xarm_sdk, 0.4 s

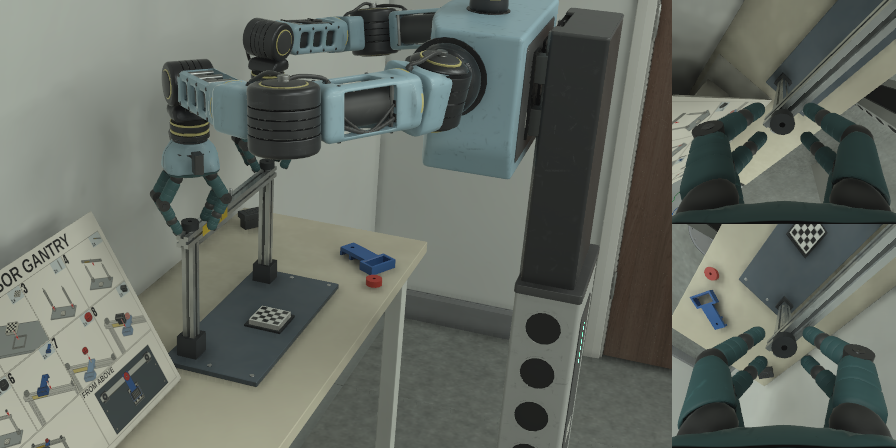R 433 -16 247, 0 0 -100, 71 70 0, 38, tips 19 -27 131, 19 27 131, -19 27 131, -19 -27 131. L 428 288 249, -1 0 -100, -73 -69 0, 39, tips 19 28 131, 19 -28 131, -19 -28 131, -19 27 131. Base. Camera -283 1666 924, 30 -87 -40, -94 -34 4
right.set_servo_cartesian([433.2, -15.9, 247.3, -179.9, 0.0, 134.8])
right.set_gripper_position(290)
right.move_thumb(18.9, -27.0, 131.0)
right.move_index(18.6, 27.4, 131.2)
right.move_middle(-18.6, 27.5, 130.9)
right.move_ring(-18.6, -27.4, 130.7)
left.set_servo_cartesian([428.4, 288.1, 249.2, 179.7, 0.4, -46.6])
left.set_gripper_position(297)
left.move_thumb(18.7, 27.5, 130.9)
left.move_index(18.6, -27.6, 130.8)
left.move_middle(-18.6, -27.5, 130.9)
left.move_ring(-18.6, 27.3, 130.9)
base.move(0.0, 0.0, 0.0)

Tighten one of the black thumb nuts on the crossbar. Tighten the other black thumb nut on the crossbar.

right.set_servo_cartesian([441.2, -23.8, 247.5, -179.8, 0.0, 135.2])
right.set_gripper_position(294)
right.move_thumb(18.9, -26.9, 131.1)
right.move_index(18.6, 27.2, 131.2)
right.move_middle(-18.6, 28.0, 130.7)
right.move_ring(-18.6, -27.9, 131.3)
left.set_servo_cartesian([419.6, 297.0, 249.5, 179.7, 0.4, -46.6])
left.move_thumb(18.8, 27.5, 130.9)
left.move_index(18.6, -27.3, 130.8)
left.move_ring(-18.6, 27.5, 130.8)
base.move(-0.1, 0.2, 0.0)
